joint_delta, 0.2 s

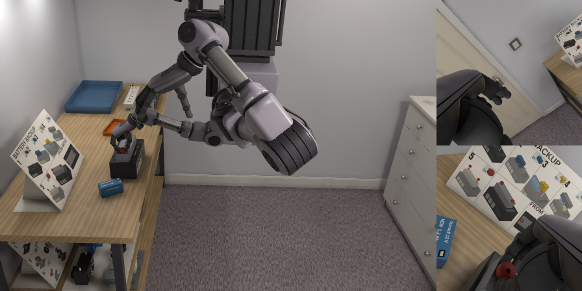R joints 2 15 110 14 -75 1, 489 -334 151, -1 -1 -100, 100 6 -1, 16, tips 14 32 124, 22 64 125, 5 62 124, -12 41 57, -27 39 52. L joints 56 112 131 -61 91 -143, 220 311 642, 0 0 -100, -100 0 0, 96, tips 15 12 123, 26 -105 124, 5 -106 125, -16 -106 122, -40 -102 103. Torso joints 788. Base. Camera 111 1267 1099, -2 -87 -50, -100 1 4

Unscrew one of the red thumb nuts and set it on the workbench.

R527599469766484253485t502518494i499490497m500494498r500501499l500501499 L500501500500500499500 B500500500
